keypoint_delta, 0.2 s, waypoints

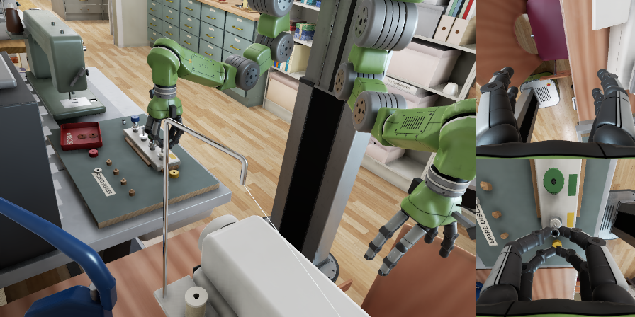R -156 518 899, 0 100 0, 80 0 60, 8, tips 18 -12 146, 18 12 146, -18 6 144, -18 -6 144. L 366 444 458, 0 100 0, -93 0 -38, 126, tips 18 74 147, 18 -74 147, -18 -74 147, -18 74 147. Base. Camera 625, 6 52 85, 99 -12 0

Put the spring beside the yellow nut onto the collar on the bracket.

R500509500506501505493501496t500510496i500484494m500491495r500509495 L500500500499500502500499499 B500500500
